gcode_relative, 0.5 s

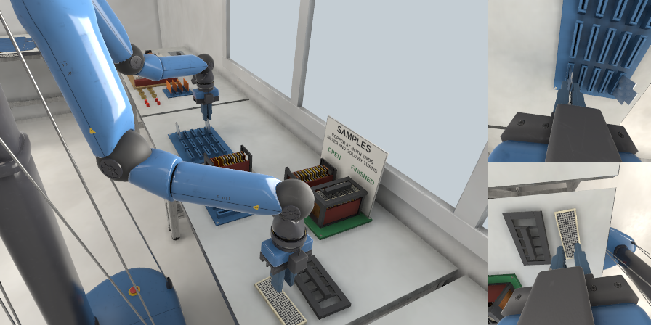R 396 -447 881, 0 0 -100, -99 -12 0, 20. L 515 394 881, 0 0 -100, -100 -1 0, 9. Base. Camera 122 -825 1478, 36 76 -54, 91 -41 2

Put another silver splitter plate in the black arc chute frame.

T2 G91 G1 X0.1 Y-0.5 Z0.3 A0.0 B0.0 C0.0 S0.0
